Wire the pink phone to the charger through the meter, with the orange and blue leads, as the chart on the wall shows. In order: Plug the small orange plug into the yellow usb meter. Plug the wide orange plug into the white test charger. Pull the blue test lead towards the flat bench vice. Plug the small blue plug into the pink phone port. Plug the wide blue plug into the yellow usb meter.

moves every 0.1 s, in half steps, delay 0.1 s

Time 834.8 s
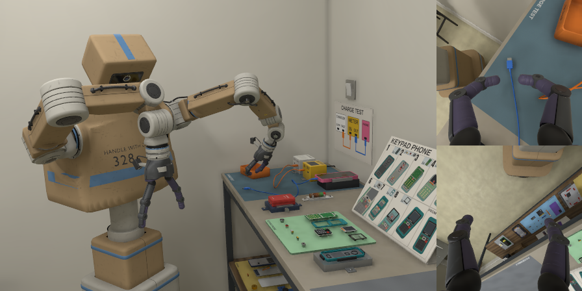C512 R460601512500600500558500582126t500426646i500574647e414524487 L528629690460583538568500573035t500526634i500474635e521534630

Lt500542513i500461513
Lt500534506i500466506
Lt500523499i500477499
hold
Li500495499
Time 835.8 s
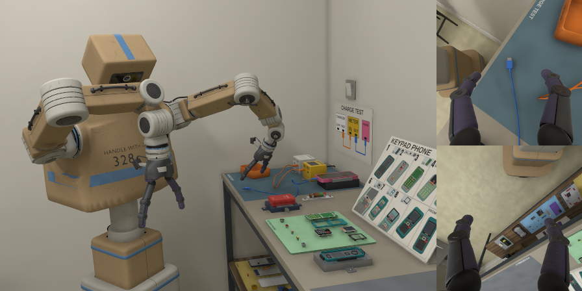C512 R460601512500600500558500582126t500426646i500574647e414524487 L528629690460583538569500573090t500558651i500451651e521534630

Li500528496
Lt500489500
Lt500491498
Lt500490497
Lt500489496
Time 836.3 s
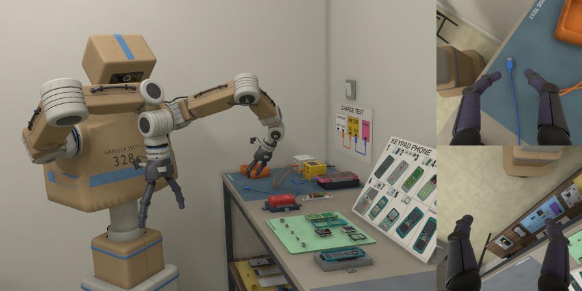C512 R460601512500600500558500582126t500426646i500574647e414524487 L528629690460583538569500573038t500533651i500478647e521534630

Lt500489495
hold
hold
hold
L496510501
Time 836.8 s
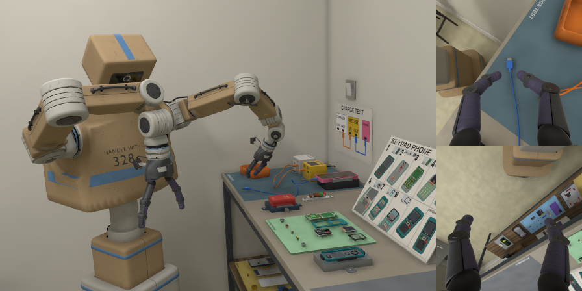C512 R460601512500600500558500582126t500426646i500574647e414524487 L528629690460583538569500573026t500522646i500478647e521534630

L494524503
L491534505500498498500
L487538508
L484538512498498498500
L482536514498498500500
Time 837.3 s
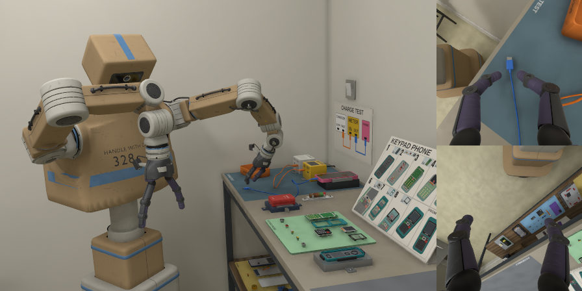C512 R460601512500600500558500582126t500426646i500574647e414524487 L526638692460584537568500574026t500522646i500478647e524541632

L482528514
L482522512
L487512508500500498500
L489506507
L494502503
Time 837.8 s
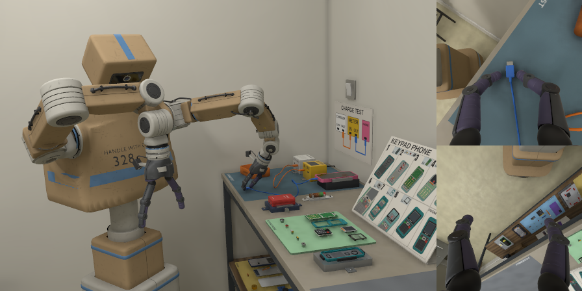C512 R460601512500600500558500582126t500426646i500574647e414524487 L523644695460584537567500574026t500522646i500478647e526545634

hold
hold
Lt500495500i500505500
hold
Lt500495500
Lt500495500i500506500
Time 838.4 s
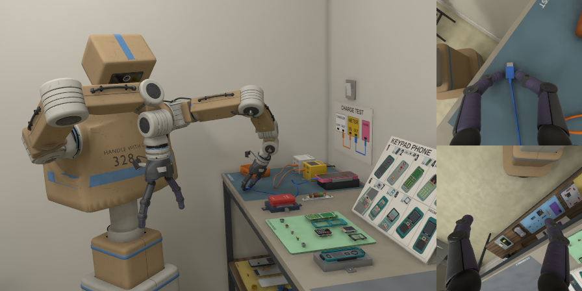C512 R460601512500600500558500582126t500426646i500574647e414524487 L523644695459584536567500574020t500517646i500481647e526545634

Lt500495500i500506500
Lt500495500i500506500
Lt500495500i500507499
Lt500498499i500505498
Lt500495497i500510496
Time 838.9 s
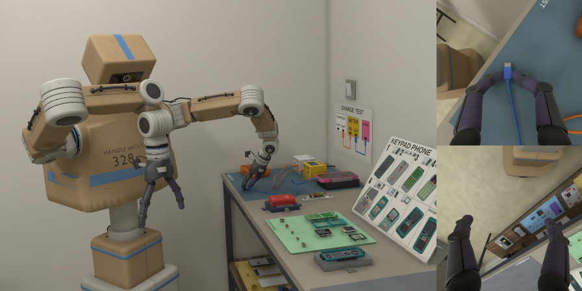C512 R460601512500600500558500582126t500426646i500574647e414524487 L522644694459584536567500574013t500512647i500482648e526545634

Li500511496
Lt500495498
hold
hold
Lt500487494i500521491
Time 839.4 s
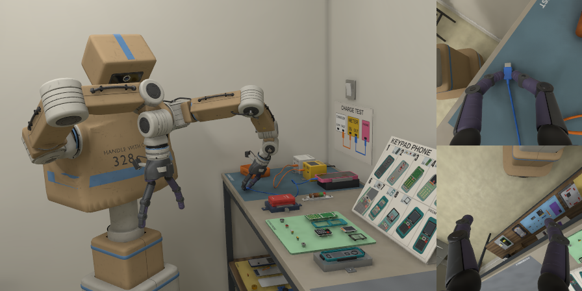C512 R460601512500600500558500582126t500426646i500574647e414524487 L522644695459584536567500574012t500512646i500483647e526545635

Lt500477488i500535481
L500488500t500470481i500545470
L502478498i500545470
L502470496500502500500t500475486i500538477
L505466495502508500500t500481490i500531484
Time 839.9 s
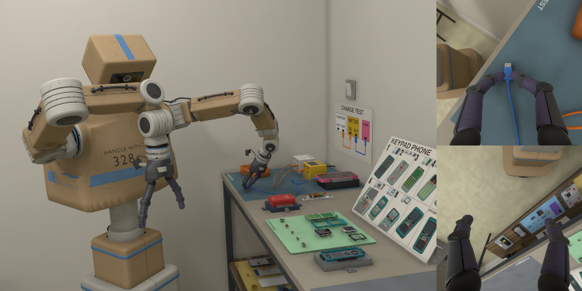C512 R460601512500600500558500582126t500426646i500574647e414524487 L523641694460584537567500574009t500510645i500485646e525543634

L508462497504520500500t500487494i500523490
L512462497504532499500
L520460500504544499500
L530460506506552499500e472496448
L541464511508556499500e474500452
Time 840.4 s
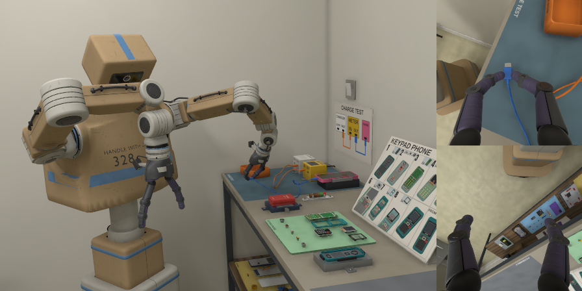C512 R460601512500600500558500582126t500426646i500574647e414524487 L529631695475583550588497548010t500511645i500484647e519540621

L548468516508556499500
L556476521508556499500
L563482526508558499500
L569486529506558499500t500484493i500526488
L569490531506556499500t500481491i500530485
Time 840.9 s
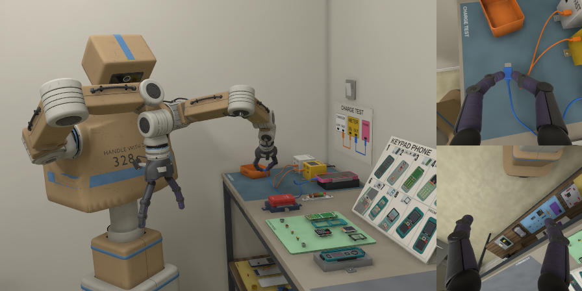C512 R460601512500600500558500582126t500426646i500574647e414524487 L546626701505579561600495497010t500511645i500485647e517543616

L571494533506558497500t500478488i500534481
L573498533506558497500t500475486i500537478
L569500533506558497500t500473484i500541474e524518537
L565504532506558497500t500470481i500544470e525516545
L559508529506558497500
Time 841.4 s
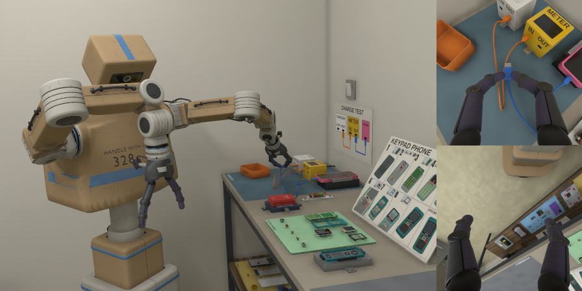C512 R460601512500600500558500582126t500426646i500574647e414524487 L566626709537575554585496447009t500510645i500485646e522548625

L551510526506558497500
L541512523506558497500t500471482
L534514520506556497500
L528518516504556499500
L521522513504556499500
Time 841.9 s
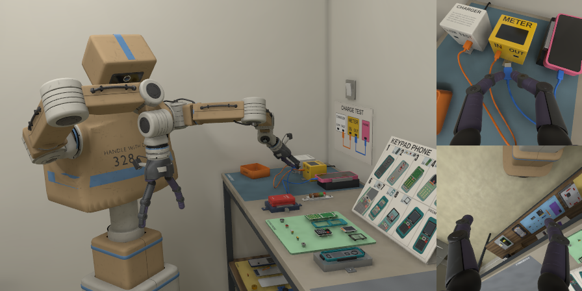C512 R460601512500600500558500582126t500426646i500574647e414524487 L579630715561572533547501412009t500510645i500485646e528556641

L513520510504548499500
L505518507502536498500
L502514502500522498500t500473484i500542473
L500512502500512498500t500476486i500538477
Lt500481490i500531484
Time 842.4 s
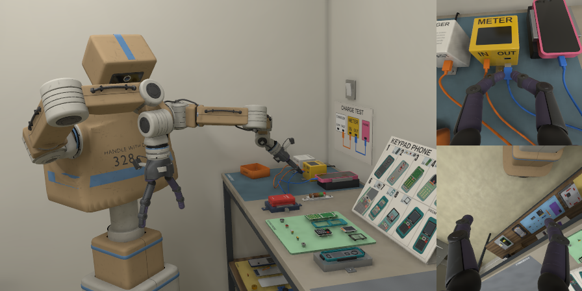C512 R460601512500600500558500582126t500426646i500574647e414524487 L582636716569571516519503402009t500510645i500485646e529563654

Lt500487494i500523490
L496496500498500500500
hold
hold
L506498501499496506500e500490500
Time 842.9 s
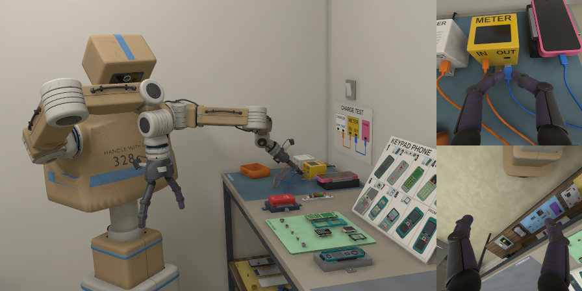C512 R460601512500600500558500582126t500426646i500574647e414524487 L581636716569571515519503402010t500511645i500485647e529563655

L514496504499492510500e500486500
L512494503t500484492i500525488e500492498
L506494501t500485493i500524489e500498498
L504496500t500486494i500523490
L504496500
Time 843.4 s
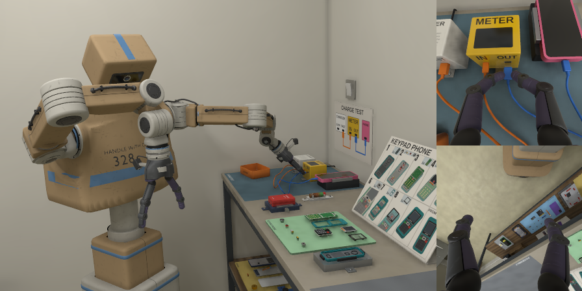C512 R460601512500600500558500582126t500426646i500574647e414524487 L585636716565574517522503403010t500511645i500485647e529561655

L502496502
hold
L500498502
L502498500t500482491i500527486
Lt500479489i500532483
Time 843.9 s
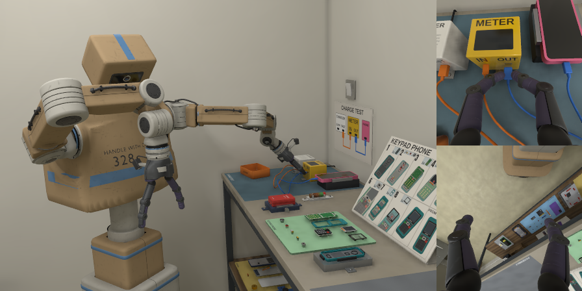C512 R460601512500600500558500582126t500426646i500574647e414524487 L585636717565574517522503403010t500511646i500485647e529562655

Lt500476487i500535480
Lt500474485i500539476
Lt500471482i500542472
Lt500470481i500544470
Lt500471482
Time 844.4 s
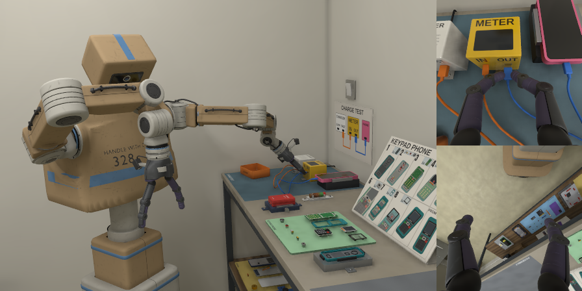C512 R460601512500600500558500582126t500426646i500574647e414524487 L585636717565574517522503403009t500510645i500485646e529562655

hold
L502496500
L504496500
L506496501
L506496501
L508498501
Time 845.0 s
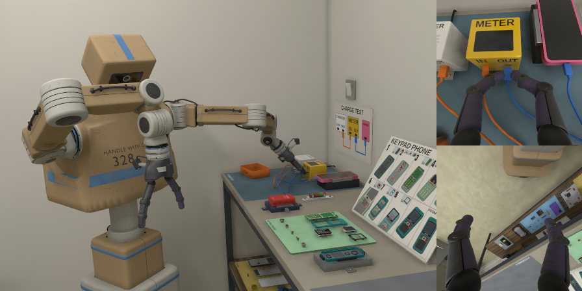C512 R460601512500600500558500582126t500426646i500574647e414524487 L586636717565574517522503403009t500510645i500485646e529562656

L510498501
L512498501
L512498501
L512498501
L514498504
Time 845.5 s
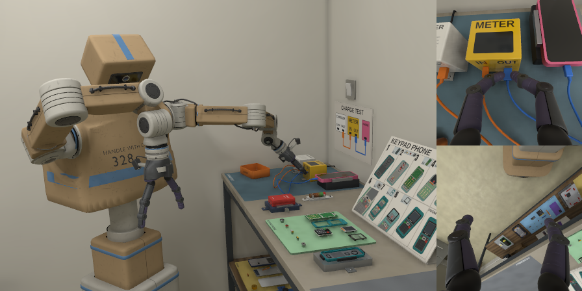C512 R460601512500600500558500582126t500426646i500574647e414524487 L587636717565574517523503403008t500510644i500485646e529562656

hold
L510500501
hold
hold
L508498501
L510498501
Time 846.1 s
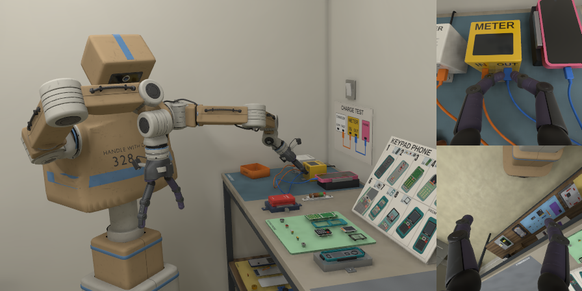C512 R460601512500600500558500582126t500426646i500574647e414524487 L588636717565574517523503403008t500510645i500485646e529562656

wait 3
L502498500
L494496499
L494496499
L496496500500500500500
Lt500474485i500541473
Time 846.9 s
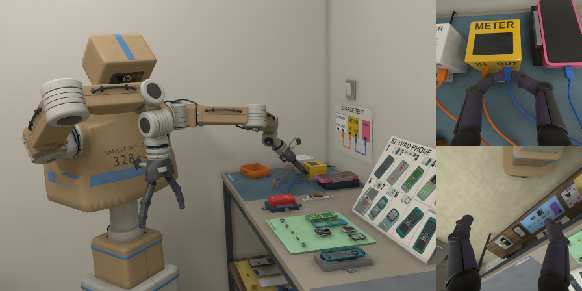C512 R460601512500600500558500582126t500426646i500574647e414524487 L587637717565574517522503403009t500510645i500485646e529562656

L496496498t500479489i500535480
Lt500485493i500527487
Lt500487494i500524489
Lt500489495i500520491
L498496500t500496499i500507498
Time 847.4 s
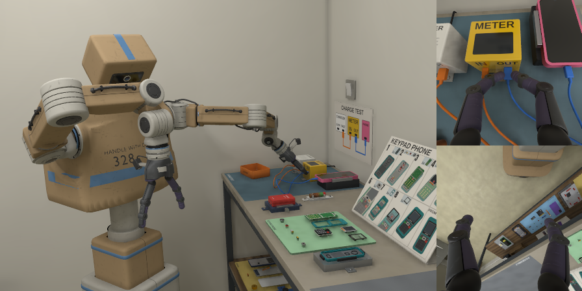C512 R460601512500600500558500582126t500426646i500574647e414524487 L587636717565574517522503403010t500511645i500484647e529562655

L500496500t500501500i500499500
L498490500t500503500i500497500
L494482499t500504499i500496499
L486472496t500509500i500494500
L480466496t500507500i500497500
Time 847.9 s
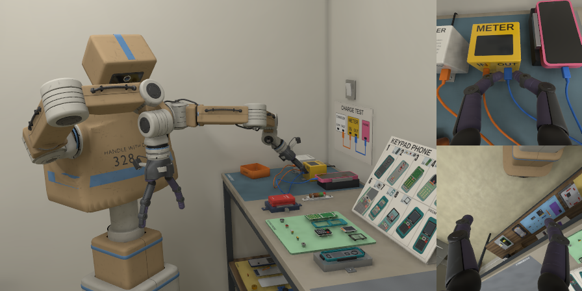C512 R460601512500600500558500582126t500426646i500574647e414524487 L586634717565574517522503403020t500517645i500480646e529560655

L480466498498496500500t500505501
L480470502496488501500
L477476505494476503500
L472478511489464505500
L462480517485454504500e498470480
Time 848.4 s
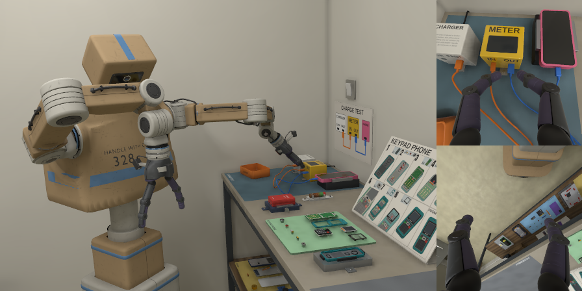C512 R460601512500600500558500582126t500426646i500574647e414524487 L581627718560576524538499408027t500522646i500478647e529555650

L451480522485448506500e498464484
L444484525485446506500
L438486531485442508500
L431488534485444508500
L423492537487444508500
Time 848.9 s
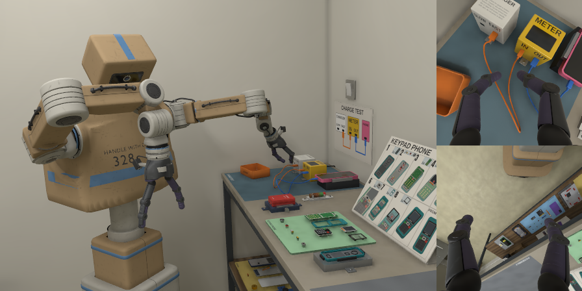C512 R460601512500600500558500582126t500426646i500574647e414524487 L565624725540584538578490438027t500522646i500478647e528547649

L421492539487444508500
L418494540487442508500
L418496540487442508500
L416498542489442509500
L418502540489444507500
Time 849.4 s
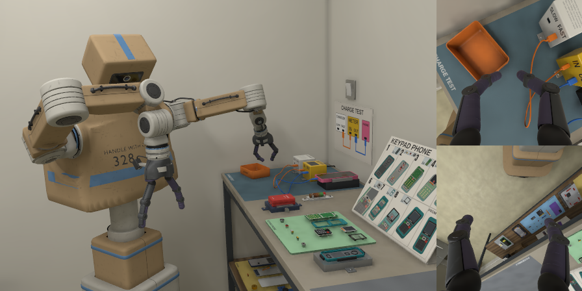C512 R460601512500600500558500582126t500426646i500574647e414524487 L543624736512590541599492487027t500522646i500478647e528543656

L423504539489446507500
L435506534489450507500
L444510529491454507500
L455512523493460505500
L468514518494468503500
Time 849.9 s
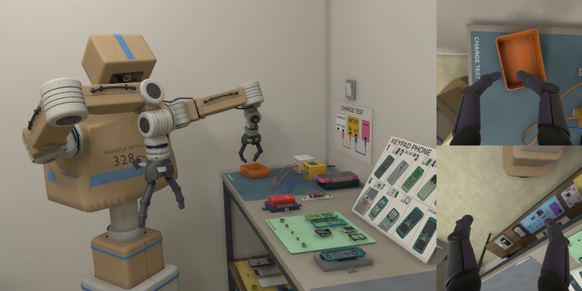C512 R460601512500600500558500582126t500426646i500574647e414524487 L526627745490594533594498533027t500522646i500478647e526542670

L480514512496480501500
L487512508498488502500
hold
hold
hold
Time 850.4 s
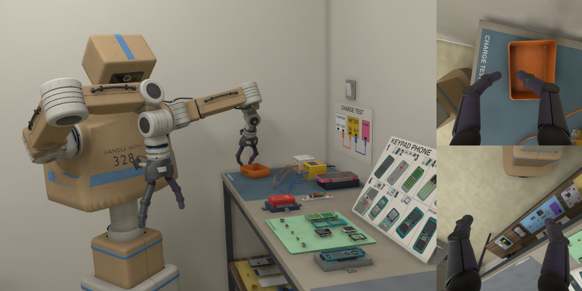C512 R460601512500600500558500582126t500426646i500574647e414524487 L524630746486594530590500543027t500522646i500478647e525543675

L496510500t500496499i500505499
L494526499t500486495i500520493
L494534499t500495499i500507498
L496534500502500498500t500486494i500520491
L496528500t500505503i500492504
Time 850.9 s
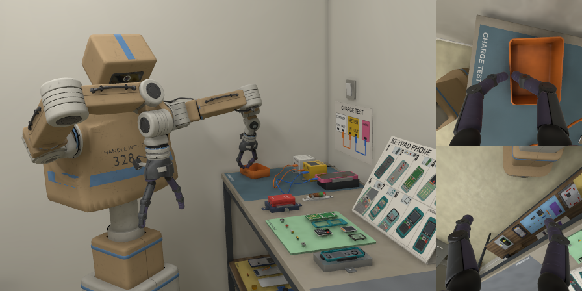C512 R460601512500600500558500582126t500426646i500574647e414524487 L523637746486594530590500543003t500512643i500492642e526547676

L496518500t500506503
L498510500t500509504i500487506
Lt500504501i500495501
Lt500501500i500499500
hold
Lt500494500i500505500
Lt500495500
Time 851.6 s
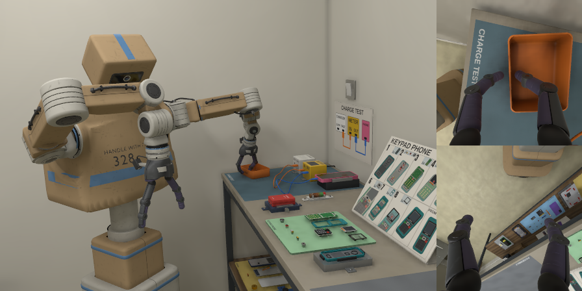C512 R460601512500600500558500582126t500426646i500574647e414524487 L523640747486594531590500543019t500518646i500483647e526549676

Lt500495500i500505500
Lt500495500i500505500
Lt500495500i500505500
Lt500495500i500505500
Lt500499500i500506500
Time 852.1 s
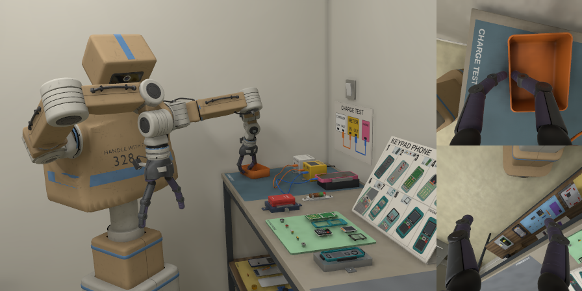C512 R460601512500600500558500582126t500426646i500574647e414524487 L523640747486594531590500543003t500510646i500490647e526549676

Lt500497498i500504498
Lt500485492i500521488
Lt500474485i500534476
Lt500470480i500540468
hold
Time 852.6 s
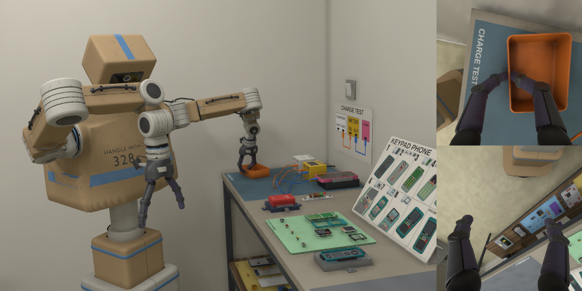C512 R460601512500600500558500582126t500426646i500574647e414524487 L523640747486594530590500543000t500506645i500494645e526549676

Li500540469
hold
L496494500t500472481
L494486497
L493478495500502500500
L483474490500504500500e502482486
L474472481500506500500
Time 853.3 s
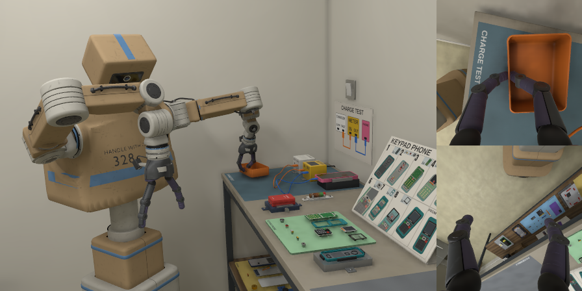C512 R460601512500600500558500582126t500426646i500574647e414524487 L521637745486594531591500542000t500506645i500494645e526547674

L466476466500510500500
L466482449500512500500
L474488434500512500500
L482492419500512500500
L491494406500514500500
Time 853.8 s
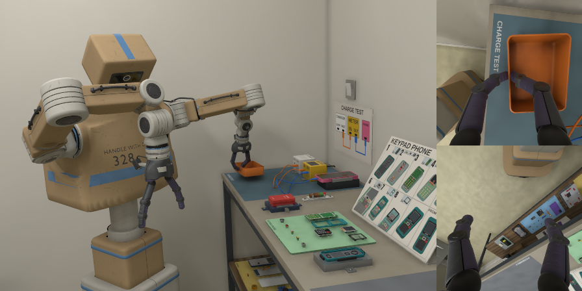C512 R460601512500600500558500582126t500426646i500574647e414524487 L515633730490594532595499531000t500506645i500494645e528544659

L500496401498512500500
L506500400498510502500
L508502400500510502500
L510504404500508500500e473492406
L512506415498504500500e472492418
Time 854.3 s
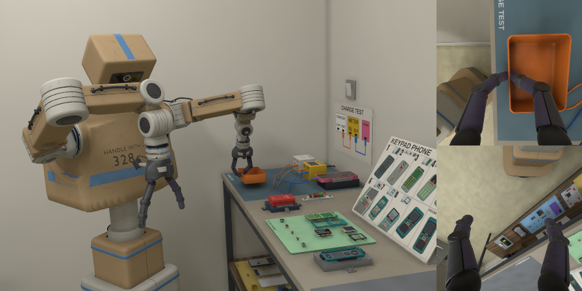C512 R460601512500600500558500582126t500426646i500574647e414524487 L517634704493594533598499521000t500506645i500494645e525543633

L513510429498504500500
L511514441
L511518457
L514520471
L522514487
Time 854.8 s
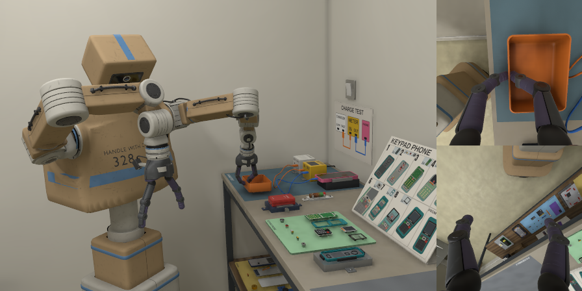C512 R460601512500600500558500582126t500426646i500574647e414524487 L521639690494594533598500520000t500506645i500494645e520546620

L532504500
L536498504
L538496505
L538496505
L538496505500502498500
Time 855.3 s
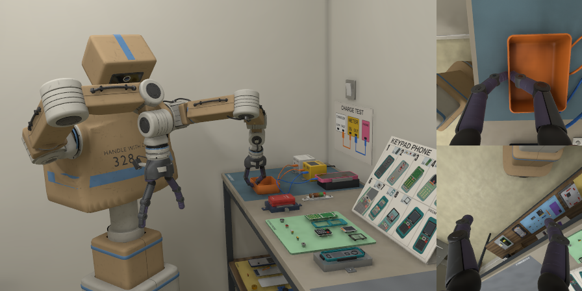C512 R460601512500600500558500582126t500426646i500574647e414524487 L531640690493594533598500520000t500506645i500494645e521546622

L537496507
L537496507
L535498506
L537498507
L535496506
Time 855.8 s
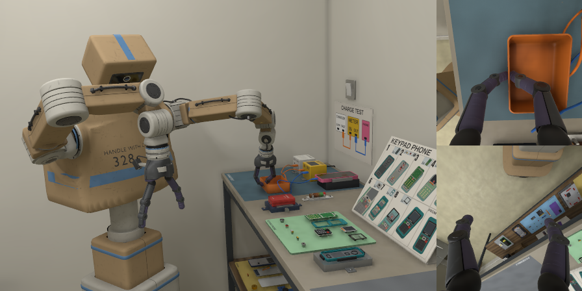C512 R460601512500600500558500582126t500426646i500574647e414524487 L542640692494594533598500519000t500506645i500494645e523547627

L534496506
L528496505
L518496504
L508496501
hold
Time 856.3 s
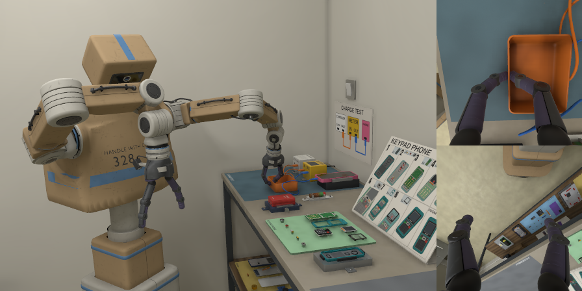C512 R460601512500600500558500582126t500426646i500574647e414524487 L549640693494594533598500519000t500506645i500494645e524547630

L498496500
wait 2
L498498500t500485492i500523487
L498500500t500501500i500501500
Lt500502500i500498500
Lt500504500i500496500
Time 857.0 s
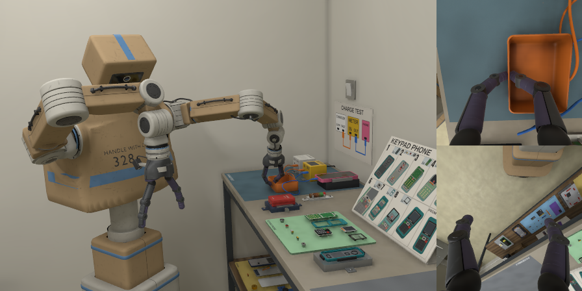C512 R460601512500600500558500582126t500426646i500574647e414524487 L549641693494594533598499519000t500508645i500492646e525548630

Lt500510500i500490500
Lt500519500i500480500
L496488500t500515501i500484501
L494478499i500491500
L492468499
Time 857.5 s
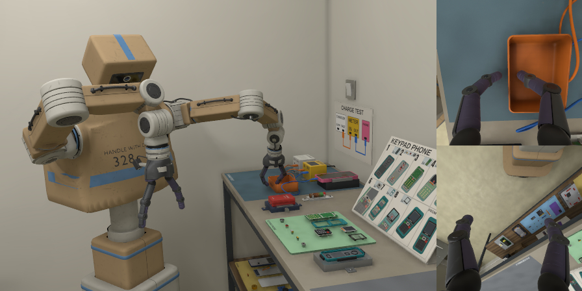C512 R460601512500600500558500582126t500426646i500574647e414524487 L549639693494594533598499519035t500526646i500475647e524546630

L492460499
L488448499500500502500
L484442498
L480436496e483454488
L476434495
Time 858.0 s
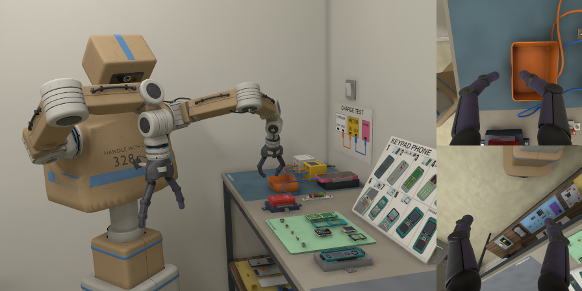C512 R460601512500600500558500582126t500426646i500574647e414524487 L546627693494594533598500519036t500527646i500474646e521537627

L474436497
L476446495
L480454496
L484466498
L488478499
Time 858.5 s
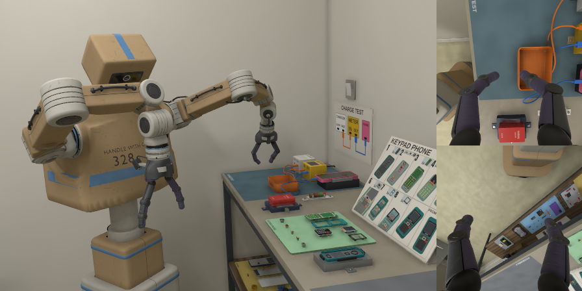C512 R460601512500600500558500582126t500426646i500574647e414524487 L541613692494594533598500519036t500527646i500474646e516528624

hold
hold
hold
hold
hold
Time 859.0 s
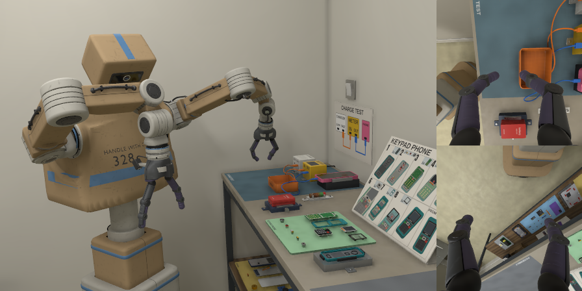C512 R460601512500600500558500582126t500426646i500574647e414524487 L540612691494594533598500519036t500527646i500474646e516528624

hold
hold
hold
hold
hold
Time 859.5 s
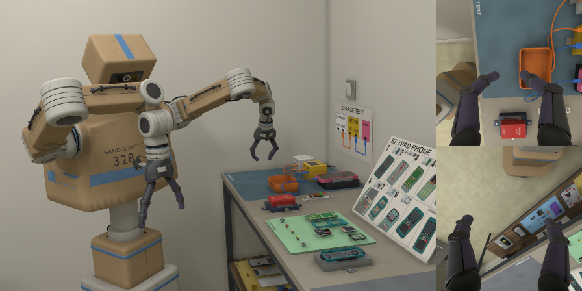C512 R460601512500600500558500582126t500426646i500574647e414524487 L540612691494594533598500519036t500527646i500474646e516528624

done
